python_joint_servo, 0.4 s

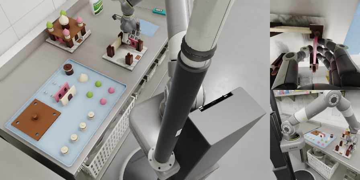R joints 27 51 25 90 -47 52 58, 671 -120 69, 4 -7 -100, 53 -85 8, 11, tips 0 -19 176, 30 16 178, 0 16 179, -30 16 178. Torso joints 891. Base. Camera -227 360 1031, 49 -28 -83, -49 -87 1
arm.servo_j([0.469, 0.886, 0.434, 1.562, -0.822, 0.904, 1.014])
arm.gripper.move(0.011)
arm.move_thumb(0.000, -0.019, 0.176)
arm.move_index(0.030, 0.016, 0.178)
arm.move_middle(0.000, 0.016, 0.179)
arm.move_ring(-0.030, 0.016, 0.178)
torso.move(0.891)
base.move(0.000, 0.000, 0.000)

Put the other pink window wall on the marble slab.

arm.servo_j([0.473, 0.839, 0.447, 1.575, -0.807, 0.941, 0.982])
arm.gripper.move(0.019)
arm.move_thumb(0.000, -0.022, 0.176)
arm.move_index(0.030, 0.020, 0.178)
arm.move_middle(0.000, 0.020, 0.179)
arm.move_ring(-0.030, 0.020, 0.178)
